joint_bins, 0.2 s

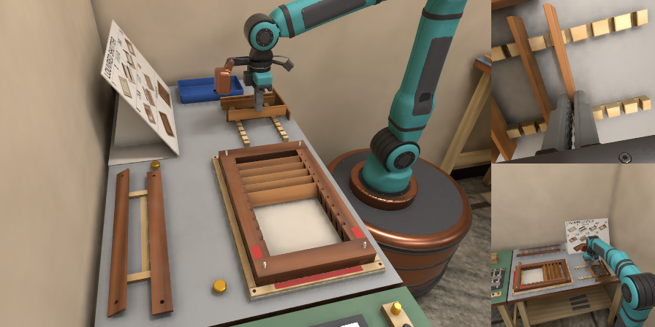R joints -2 -4 114 2 70 -3, 595 25 72, 0 3 -100, -8 100 3, 5. Camera 794 966 607, -13 -77 -62, -99 16 2

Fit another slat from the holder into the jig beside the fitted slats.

119 129 124 147 132 132 0
